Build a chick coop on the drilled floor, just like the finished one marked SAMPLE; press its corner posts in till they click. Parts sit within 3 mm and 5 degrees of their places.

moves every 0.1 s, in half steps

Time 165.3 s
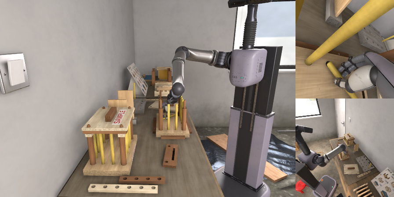C516 R523606516507600494429509570009t513530604i520553605m506550605r492534554e554516561

hold
Rr500500498
Ri500499500r500500498
Rr500501498
R503494500
R501476498
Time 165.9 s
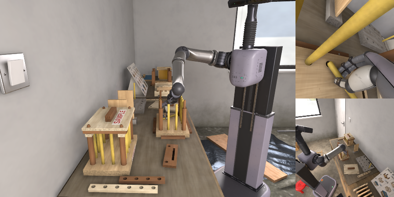C516 R524606516507600494429509570008t513531604i519553605m506550605r492535550e554516561

R501452498
R501432498
R503424500
R503422500
R503422500
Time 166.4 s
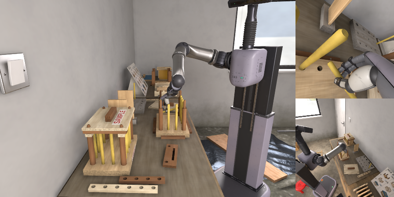C516 R523595516506600494429509570008t513531604i520553605m506550605r492535550e555509564

R503422500
R503420500
R503412500502498501500
R500402500502494501500t498504499
R495392509502488501500
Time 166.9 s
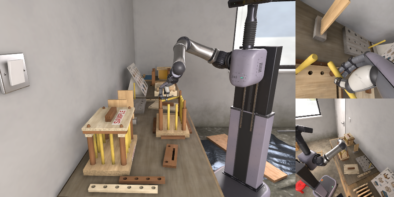C516 R523575516506600494428508569008t513531604i520553605m506550605r492535550e558501569

R486390522502482501500
R469414549503478503500
R451446574503474503500
R437484593503472503500
R430510601502472504500e501532598
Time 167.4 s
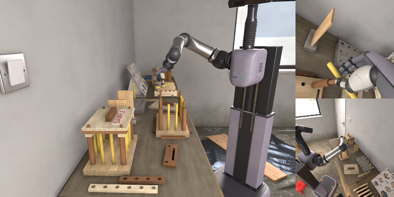C516 R515559527505600497418506556009t512530604i519552605m506550605r492535550e561496584

R428528604502472504500
R429536602502472504500
R432544599502470504500
R433550598502470504500
R434558596502470504500
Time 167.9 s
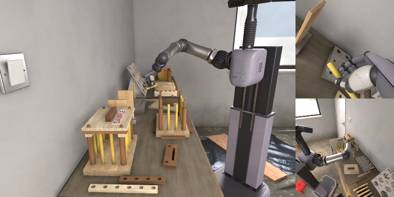C516 R499567549504600498407504537009t512530604i519552605m506550605r492535550e562506602

R437564593502472504500
R436570590502472504500
R438572589500472506500
R439574587500472506500
R444576584500472506500
